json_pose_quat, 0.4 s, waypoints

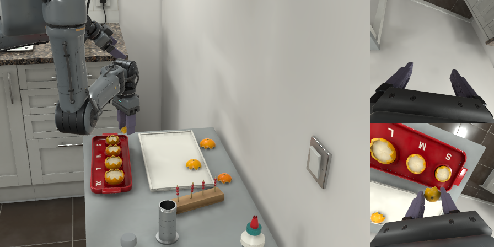R 287 26 76, 0 0 -100, -21 98 0, 41. L 375 342 248, 73 18 -66, 2 96 28, 94. Base. Camera -244 -1402 854, 42 79 -45, 89 -46 3
{"right": {"position": [0.287, 0.026, 0.076], "rotation": [0.000, -0.105, 0.994, -0.002], "gripper": 0.041}, "left": {"position": [0.375, 0.342, 0.248], "rotation": [0.390, 0.065, 0.910, 0.127], "gripper": 0.094}, "base": [0.000, 0.000, 0.000]}

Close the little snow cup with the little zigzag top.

{"right": {"position": [0.247, 0.054, 0.069], "rotation": [0.001, -0.100, 0.995, 0.001], "gripper": 0.040}}
